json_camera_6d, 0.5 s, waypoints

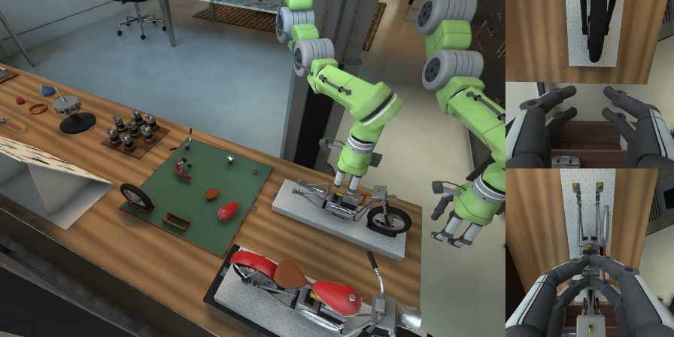R 248 48 687, 1 68 73, 43 -67 61, 0, tips 18 -5 147, 18 6 147, -18 5 147, -18 -6 147. L 474 147 625, -2 66 75, 43 -67 60, 39, tips 19 27 147, 18 -28 146, -18 -27 147, -18 27 146. Base. Camera 689, 2 -66 -75
{"right": {"position": [0.248, 0.048, 0.687], "rotation": [-0.904, -0.304, 0.299, 0.427, -0.669, 0.609], "gripper": 0.000, "thumb": [0.018, -0.005, 0.147], "index": [0.018, 0.006, 0.147], "middle": [-0.018, 0.005, 0.147], "ring": [-0.018, -0.006, 0.147]}, "left": {"position": [0.474, 0.147, 0.625], "rotation": [-0.903, -0.333, 0.273, 0.430, -0.671, 0.604], "gripper": 0.039, "thumb": [0.019, 0.027, 0.147], "index": [0.018, -0.028, 0.146], "middle": [-0.018, -0.027, 0.147], "ring": [-0.018, 0.027, 0.146]}, "base": [0.000, 0.000, 0.000]}

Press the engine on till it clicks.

{"right": {"position": [0.246, 0.056, 0.702], "rotation": [-0.905, -0.304, 0.299, 0.426, -0.669, 0.610], "gripper": 0.000, "thumb": [0.018, -0.001, 0.145], "index": [0.018, 0.000, 0.145], "middle": [-0.018, 0.002, 0.144], "ring": [-0.018, -0.002, 0.145]}, "left": {"position": [0.474, 0.146, 0.626], "rotation": [-0.903, -0.333, 0.273, 0.430, -0.671, 0.604], "gripper": 0.039, "thumb": [0.019, 0.027, 0.147], "index": [0.018, -0.027, 0.147], "middle": [-0.018, -0.027, 0.146], "ring": [-0.018, 0.027, 0.146]}, "base": [0.000, 0.000, 0.000]}
